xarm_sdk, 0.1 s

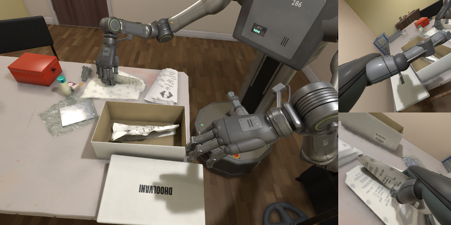R 685 -429 743, -9 3 -100, 78 62 -5, 15, tips 23 60 143, 25 92 149, 5 95 149, -14 95 144, -33 95 130. L 713 224 934, 13 -11 -99, -78 60 -17, 83, tips 146 -24 50, 25 -124 148, 5 -125 149, -15 -125 145, -32 -83 130. Camera 997 336 1367, -46 -49 -74, -78 62 7
right.set_servo_cartesian([684.9, -428.6, 742.7, -177.1, -4.6, 128.4])
right.set_gripper_position(114)
right.move_thumb(22.6, 60.3, 143.4)
right.move_index(25.3, 92.2, 149.2)
right.move_middle(4.8, 94.6, 148.8)
right.move_ring(-14.5, 95.4, 144.4)
right.move_little(-32.9, 95.1, 130.4)
left.set_servo_cartesian([713.4, 223.6, 934.2, -170.1, -0.1, -127.9])
left.set_gripper_position(616)
left.move_thumb(146.2, -24.1, 50.4)
left.move_index(25.0, -124.5, 148.3)
left.move_middle(4.8, -124.8, 149.0)
left.move_ring(-14.8, -125.5, 144.6)
left.move_little(-31.7, -83.1, 130.0)

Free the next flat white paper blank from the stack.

right.set_servo_cartesian([689.0, -420.7, 746.0, -172.2, -4.4, 123.6])
right.set_gripper_position(111)
right.move_thumb(22.2, 60.6, 143.5)
right.move_index(25.3, 92.0, 149.2)
right.move_middle(4.7, 94.4, 148.9)
right.move_ring(-14.5, 95.2, 144.4)
right.move_little(-32.7, 94.9, 130.4)
left.set_servo_cartesian([713.6, 223.6, 934.0, -170.1, -0.2, -127.9])
left.set_gripper_position(615)
left.move_index(25.1, -124.1, 148.4)
left.move_middle(4.7, -124.5, 149.1)
left.move_ring(-14.9, -125.3, 144.7)
left.move_little(-29.6, -82.6, 129.0)
